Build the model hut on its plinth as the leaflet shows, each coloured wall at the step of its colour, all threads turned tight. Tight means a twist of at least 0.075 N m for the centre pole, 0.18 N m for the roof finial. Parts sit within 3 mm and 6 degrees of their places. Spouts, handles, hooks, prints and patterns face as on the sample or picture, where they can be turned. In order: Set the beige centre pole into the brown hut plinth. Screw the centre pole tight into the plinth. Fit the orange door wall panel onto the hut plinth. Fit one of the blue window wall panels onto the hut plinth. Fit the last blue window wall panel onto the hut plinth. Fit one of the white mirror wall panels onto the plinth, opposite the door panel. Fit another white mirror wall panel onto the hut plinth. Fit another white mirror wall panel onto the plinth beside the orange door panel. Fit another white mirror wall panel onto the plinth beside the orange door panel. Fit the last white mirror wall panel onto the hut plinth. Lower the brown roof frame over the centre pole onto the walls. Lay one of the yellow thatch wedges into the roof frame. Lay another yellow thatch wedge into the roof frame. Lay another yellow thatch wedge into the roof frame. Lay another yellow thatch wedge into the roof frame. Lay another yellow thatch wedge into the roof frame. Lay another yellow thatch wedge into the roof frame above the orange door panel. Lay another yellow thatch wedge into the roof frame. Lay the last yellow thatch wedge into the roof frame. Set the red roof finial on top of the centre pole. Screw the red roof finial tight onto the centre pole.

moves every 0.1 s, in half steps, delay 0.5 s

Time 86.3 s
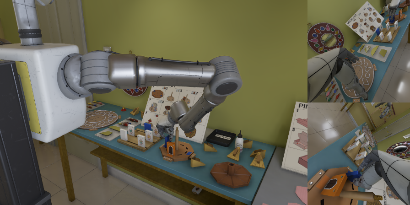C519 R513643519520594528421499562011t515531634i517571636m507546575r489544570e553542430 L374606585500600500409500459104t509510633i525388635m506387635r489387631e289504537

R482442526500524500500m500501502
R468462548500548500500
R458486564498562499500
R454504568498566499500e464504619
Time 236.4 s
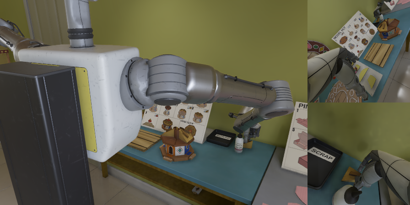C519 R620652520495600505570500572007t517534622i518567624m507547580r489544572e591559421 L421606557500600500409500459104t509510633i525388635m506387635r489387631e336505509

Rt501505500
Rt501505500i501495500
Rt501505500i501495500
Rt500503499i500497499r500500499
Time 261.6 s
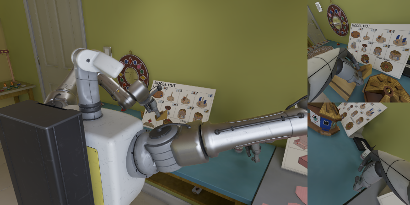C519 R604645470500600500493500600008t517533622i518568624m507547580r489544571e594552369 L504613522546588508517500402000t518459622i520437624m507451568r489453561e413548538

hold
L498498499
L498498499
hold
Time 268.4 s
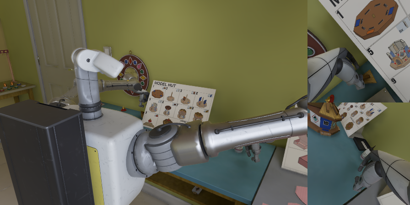C519 R604645470500600500493500600008t517533622i518568624m507547580r489544571e594552368 L482640627500600500433500426010t517468623i518431624m507453580r489456571e404580544

L498500499500502500500
L497510501
L497520503
L497528503502500501500
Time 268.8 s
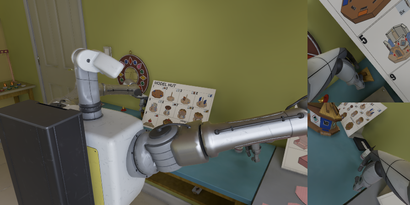C519 R604645470500600500493500600008t517533622i518568624m507547580r489544571e594552368 L482646628500600500433500426010t517468623i518431624m507453580r489456571e405583544

L497530501
L496524499
L499516497500500500500
L499508497
hold
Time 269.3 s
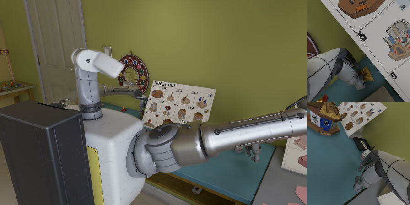C519 R604645470500600500493500600008t517533622i518568624m507547580r489544571e594552368 L482648628500600500432500427010t517468623i518431624m507453580r489456571e406585544

hold
hold
Lt501497500i501504500
Lt501495500i501505500
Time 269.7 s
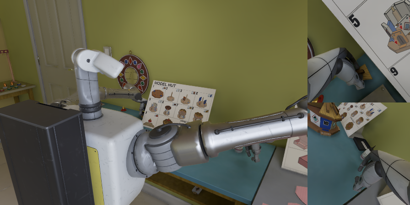C519 R604645470500600500493500600008t517533622i518568624m507547580r489544571e594552368 L482654629500600500432500426010t517468623i518431624m507453580r489456571e407588544

Li501505500
Lt501496500i500505500
Lt501496500i500505500
L497498497t500496500i500505500
Lt500498499i500502498
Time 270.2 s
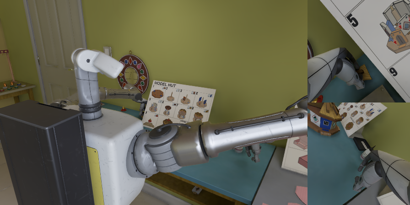C519 R604645470500600500493500600008t517533622i518568624m507547580r489544571e594552368 L482654629500600500432500427009t517468622i518431624m507453580r489456571e408588544

Lt500495498i501505497m500500498r500500498
Lt501492496i502508495m500500496r500500497
Lt500495498i501505497r500500497
Lt500497499i500503499m500500497r500500497
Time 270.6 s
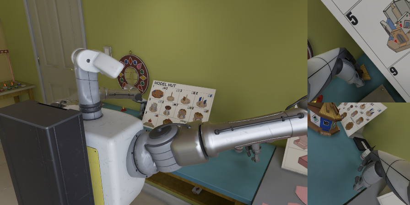C519 R604645470500600500493500600008t517533622i518568624m507547580r489544571e594552368 L482655629500600500432500427001t518462622i519437624m507453580r489456571e408588544

Lm500500497r500500497
Lt500497500m500500497r500500497
Lm500500497r500499498
L499488497
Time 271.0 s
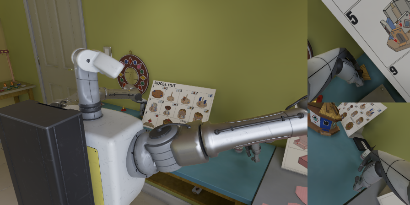C519 R604645470500600500493500600008t517533622i518568624m507547580r489544571e594552368 L482655629500600500432500427000t518461621i519439623m507453577r489456569e407588544

L499472497
L499452497
L497434497
L496422499e504460499
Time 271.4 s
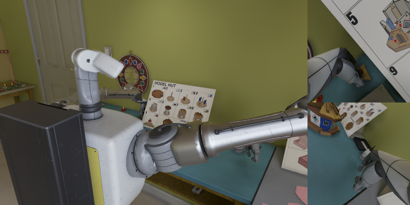C519 R604645470500600500493500600008t517533622i518568624m507547580r489544571e594552368 L482655629500600500432500427000t518462622i519438624m507453573r489456565e407588544

L497418497e506454500
L499418497
L497418497
L498416499
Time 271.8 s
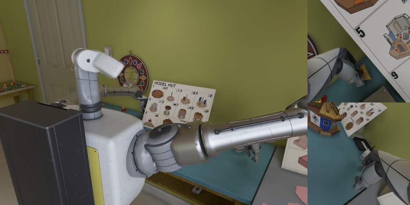C519 R604645470500600500493500600008t517533622i518568624m507547580r489544571e594552368 L482648629500600500432500427000t518462622i519438624m507453572r489455564e407586544

L499418497
L499418497
L497418497
L497418497
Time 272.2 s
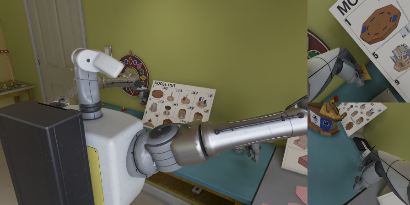C519 R604645470500600500493500600008t517533622i518568624m507547580r489544571e594552368 L482631629500600501432500426000t518462622i519438624m507453572r489455564e405576544

L499418497e531462492
L499418497e535462491
L497418497e538464490
L498416493e540464489
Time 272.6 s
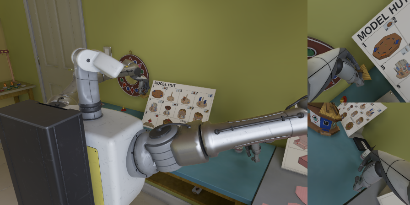C519 R604645470500600500493500600008t517533622i518568624m507547580r489544571e594552368 L482613629500600500432500427000t518462622i519438624m507453572r489455564e406568543

L502414484500502500500e534462487
L510436459500506500500e499470491
L523480423500512500500e449486499
L530514398500514500500t500496498m500499499r500499499e429498502
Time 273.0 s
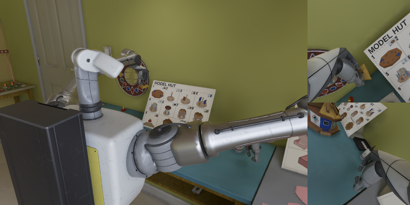C519 R604645470500600500493500600008t517533622i518568624m507547580r489544571e594552368 L482598628500600500432500426000t518462622i519438624m507453572r489455564e410560541

L531528390500516500500t500495498i501504498e438502501
L534530389498516499500t500495498i501505498m500499498r500499498e454504498
L535528391496516499500t500494498i501506497m500499497r500499498e470506500
L535530391498516499500t500493498i501507497r500499498e478506501
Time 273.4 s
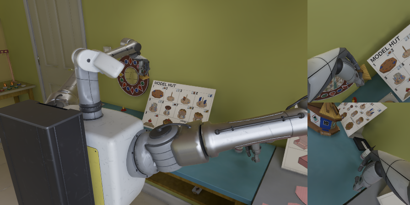C519 R604645470500600500493500600008t517533622i518568624m507547580r489544571e594552368 L484581622500600500430500429000t518462622i519438624m507453572r489455564e412552539

L535530391498518499500t500492497i501508496e485504499
L532530393498518499500t500493497r500500499
L535528391496516499500t500492497
L535528391496516499500t500492497
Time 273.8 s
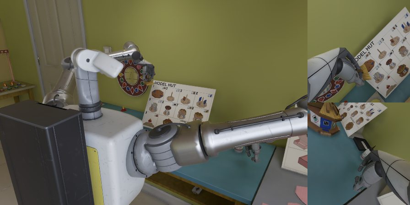C519 R604645470500600500493500600008t517533622i518568624m507547580r489544571e594552368 L490586602499600501423501436000t518461622i519438624m507452571r489454563e397551539

L535530391498516499500t500492498m500500499
L536530390498516499500t500492498
L535528391498516499500t500492497e526504505
L534528393498516499500t500492497e530502505
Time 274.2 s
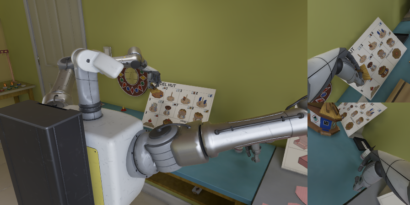C519 R604645470500600500493500600008t517533622i518568624m507547580r489544571e594552368 L498592580500600502416500446000t518461622i519439623m507451568r489453561e392551538

L532528393498518499500t500492497
L532528393498518499500t500492497
L534526393498516499500t500492497
L534526393498516499500t500492497
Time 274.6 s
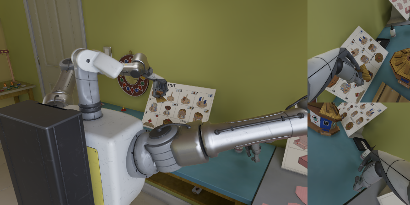C519 R604645470500600500493500600008t517533622i518568624m507547580r489544571e594552369 L508599554500600501410500457000t518461622i519439623m507451567r489454561e394553539

L534526393498516499500t500492497e559508500
L532528394498516499500t500492497e565512498
L532530394500516500500t500492497e572518496
L529540406500514500500t500492497
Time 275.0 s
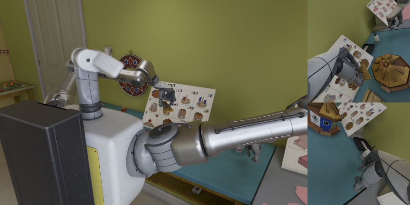C519 R604645470500600500493500600008t517533622i518568624m507547580r489544571e594551369 L514605533500600501405500468000t518461622i519439623m507451567r489454561e402554540

L521556429498510499500t500492497
L512562455498506499500t499493498i501507498
L502552482t499496499i501504499
L497532497501502498500t499497499m500500502r500500501
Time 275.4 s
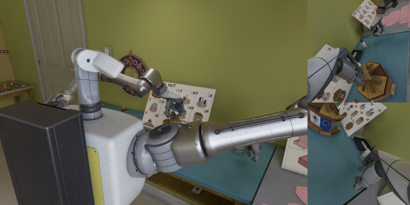C519 R604645470500600500493500600008t517533622i518568624m507547580r489544571e594552369 L523612508500600500402500480000t518461622i519439623m507451567r489454561e415556540

L496512501t499497499i501504498m500501503r500501502
Lt499496499
L498498499t499496498
Lt499496498m500500501r500500501
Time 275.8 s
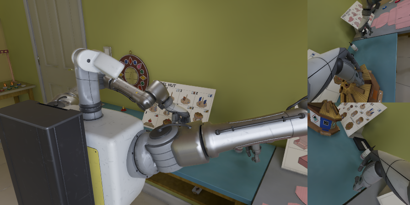C519 R604645470500600500493500600008t517533622i518568624m507547580r489544571e594552369 L528624494500600500401500487000t518461622i519438624m507451567r489454561e427564540

L497498501501498498500t499496498
L497500501503498497500t499496499
L499500504505498498500t499496499
L499500504506496496500t499496499
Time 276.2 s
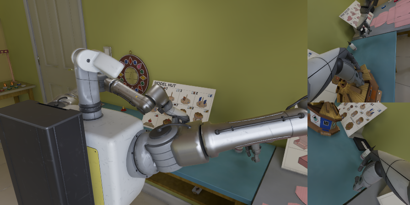C519 R604645470500600500493500600008t517533622i518568624m507547580r489544571e594552369 L528627494500600500401500487000t518461622i519438624m507452570r489455562e427568540

L498504506506496496500t499496499
L497508508508496496500t499496499
L496512511t499496499
L495520515t499496499
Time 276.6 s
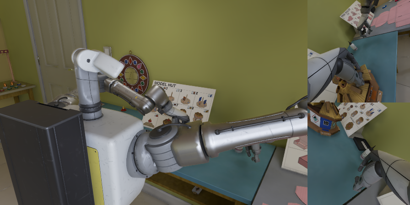C519 R604645470500600500493500600008t517533622i518568624m507547580r489544571e594552369 L528627495501600501401501487000t518461622i519438624m507452571r489454563e427569540

L495522515t499496499
L497520509t499496498
L499512504t499496498
L498504499t499496499
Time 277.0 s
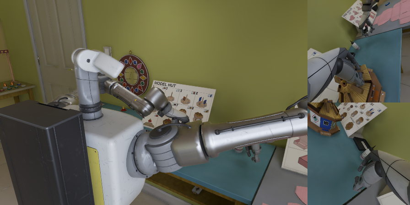C519 R604645470500600500493500600008t517533622i518568624m507547580r489544571e594552369 L528628497504600506401505484000t518462622i519438624m507452571r489454563e428570541

Lt499496499
Lt499496499
Lt499496499
Lt500498499i500502499
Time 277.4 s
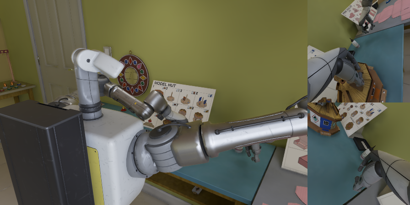C519 R604645470500600500493500600008t517533622i518568624m507547580r489544571e594552369 L528633499504600507401505484000t518462622i519438624m507452571r489454563e426574541

Lt500500501i500501500
Lt500501500i500499500
Lt500501500
Lt500501500i500499500
Lt500502500i500499500
Lt499505500i499494500
Lt499506500i499493500m500501504r500501504
Lt499506500i499495500m500500506r500501505
Lt499505500m499500506r500501505
Lm499500505r500501504
Lt500501501i500501500r500501503
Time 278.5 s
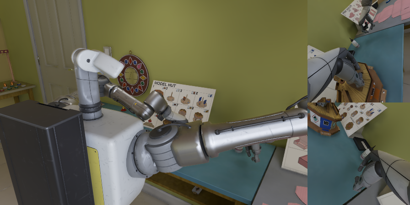C519 R604645470500600500493500600008t517533622i518568624m507547580r489544571e594552369 L528633499504600507401505484003t517464622i519436624m507452571r489454563e426575541

L498490499t500496500i500504499m500500501r500500501e500488500
L496472499m500500497r500500497e501472496
L496458499t501495499i501505498
L498454499t500499500i500498500m500500502r500500502
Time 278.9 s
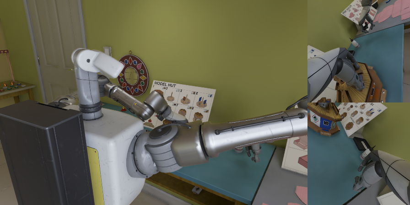C519 R604645470500600500493500600008t517533622i518568624m507547580r489544571e594552369 L528633499504600507401505484012t516470622i518430624m507453577r489456569e426575541

L498466499m500500502
L498482499m500500502
Lm500500502
hold
